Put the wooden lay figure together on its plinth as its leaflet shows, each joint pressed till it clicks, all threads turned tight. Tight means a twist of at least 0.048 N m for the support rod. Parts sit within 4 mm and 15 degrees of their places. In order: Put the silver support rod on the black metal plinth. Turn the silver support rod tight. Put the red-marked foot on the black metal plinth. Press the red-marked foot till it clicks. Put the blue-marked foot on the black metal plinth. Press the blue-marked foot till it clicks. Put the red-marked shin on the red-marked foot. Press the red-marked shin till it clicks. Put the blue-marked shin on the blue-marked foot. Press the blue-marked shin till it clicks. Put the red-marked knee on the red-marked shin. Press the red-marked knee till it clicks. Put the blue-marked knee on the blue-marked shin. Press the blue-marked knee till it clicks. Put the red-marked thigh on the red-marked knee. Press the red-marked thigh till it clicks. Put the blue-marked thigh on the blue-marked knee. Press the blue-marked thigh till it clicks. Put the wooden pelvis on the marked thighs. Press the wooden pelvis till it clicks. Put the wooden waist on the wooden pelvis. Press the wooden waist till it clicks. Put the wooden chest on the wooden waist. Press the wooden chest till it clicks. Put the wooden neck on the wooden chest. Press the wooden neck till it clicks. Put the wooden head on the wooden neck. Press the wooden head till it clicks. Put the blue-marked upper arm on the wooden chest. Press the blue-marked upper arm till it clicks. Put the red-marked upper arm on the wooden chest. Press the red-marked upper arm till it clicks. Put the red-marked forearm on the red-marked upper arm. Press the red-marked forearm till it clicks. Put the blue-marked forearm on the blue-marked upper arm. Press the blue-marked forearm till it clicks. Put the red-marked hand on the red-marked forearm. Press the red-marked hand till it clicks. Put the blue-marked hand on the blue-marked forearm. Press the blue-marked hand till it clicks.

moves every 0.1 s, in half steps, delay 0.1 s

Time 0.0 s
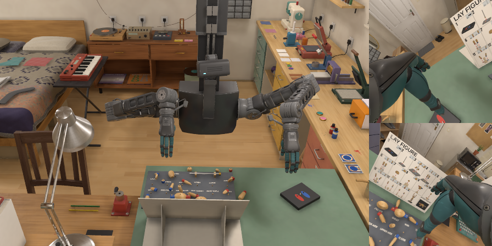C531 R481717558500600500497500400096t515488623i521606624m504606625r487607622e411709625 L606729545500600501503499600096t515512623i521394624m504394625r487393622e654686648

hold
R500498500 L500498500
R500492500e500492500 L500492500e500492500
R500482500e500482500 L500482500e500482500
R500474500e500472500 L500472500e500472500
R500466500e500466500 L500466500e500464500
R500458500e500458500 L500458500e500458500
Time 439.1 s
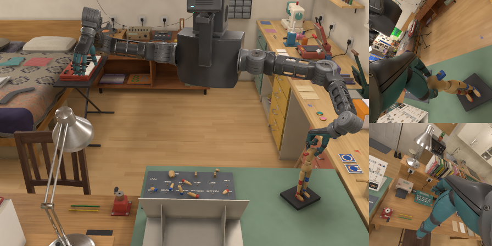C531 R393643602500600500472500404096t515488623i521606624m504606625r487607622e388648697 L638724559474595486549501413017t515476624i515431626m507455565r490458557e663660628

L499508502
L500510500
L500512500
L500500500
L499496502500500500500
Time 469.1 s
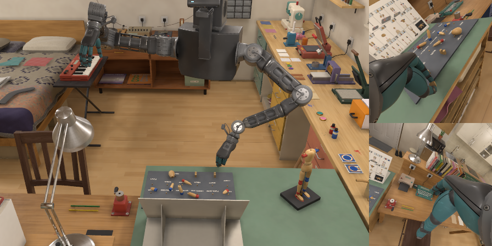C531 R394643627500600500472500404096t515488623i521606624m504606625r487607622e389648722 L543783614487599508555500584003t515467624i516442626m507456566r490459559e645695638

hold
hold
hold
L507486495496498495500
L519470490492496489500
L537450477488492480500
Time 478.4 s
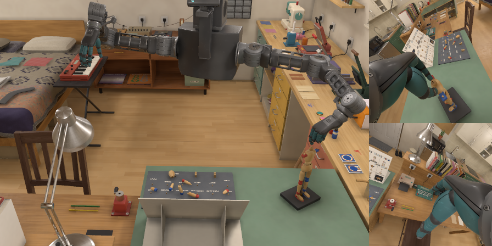C531 R394643627500600500471500404096t515488623i521606624m504606625r487607622e389648722 L641713561493599515594502533012t515473624i515434626m507457574r490460566e661660646

hold
hold
L503504499
L507506499500502500500
L507508499
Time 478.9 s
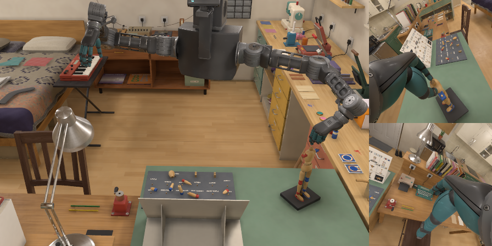C531 R394643627500600500472500404096t515488623i521606624m504606625r487607622e389648722 L641714561493598516595502531012t515473624i515434626m507457574r490460566e661661645

L503508499
hold
hold
hold
L500504500
L500508500
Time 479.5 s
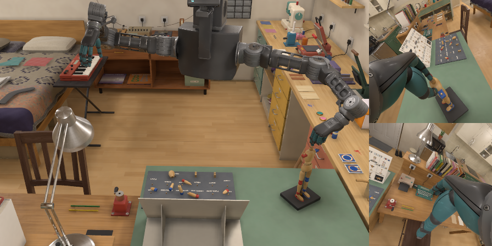C531 R394643627500600500471500404096t515488623i521606624m504606625r487607622e389648722 L642715561493598516595502531012t515473624i515434626m507457574r490460566e660661645

hold
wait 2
L501512503
L500514504i500499500
L500514504
hold
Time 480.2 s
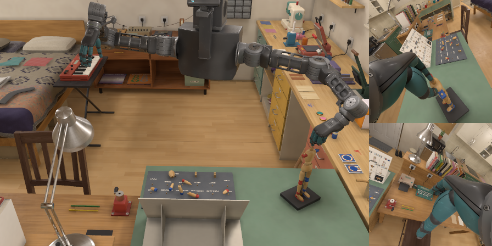C531 R394643627500600500471500404096t515488623i521606624m504606625r487607622e389648722 L642715561492598516595503531011t515473624i515436625m507457574r490460566e661661645

hold
L500516504i499497501
L498518504
hold
hold
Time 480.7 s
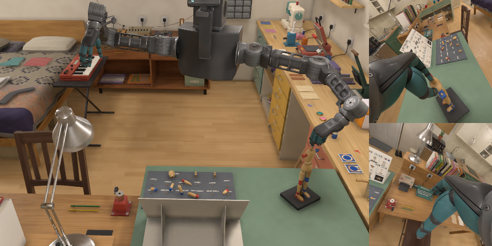C531 R394643627500600500471500404096t515488623i521606624m504606625r487607622e389648722 L641715561492598515595503531011t515473624i515436625m507457574r490460566e660661645

L500518504i499496501
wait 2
L500510504t500511500i499482501
L497502505i499480501
L485492508t500510500i499479500
L466484509i500491500
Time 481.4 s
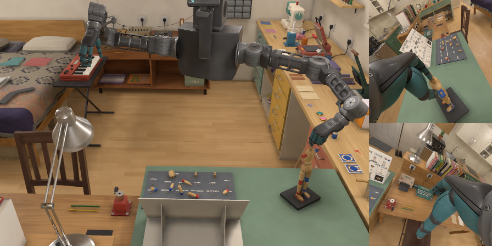C531 R394643627500600500472500404096t515488623i521606624m504606625r487607622e389648722 L641715561492598516595502531028t515481625i514420626m506457574r490460566e661661646

L443486513i500503500
L419498520i500507500
L402512526i500506500
L392520528
L386528529
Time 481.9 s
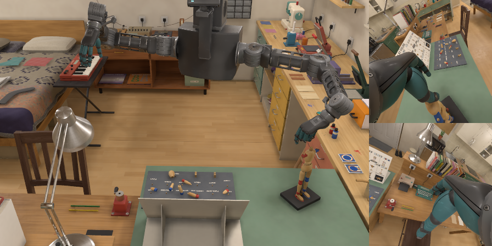C531 R394642627500600500472500404096t515488623i521606624m504606625r487607622e389648722 L623715566493598516595501531030t515484625i514421625m506457574r490460566e663659650

L385532529
L387536528
L388538526
L390540527
L389540529
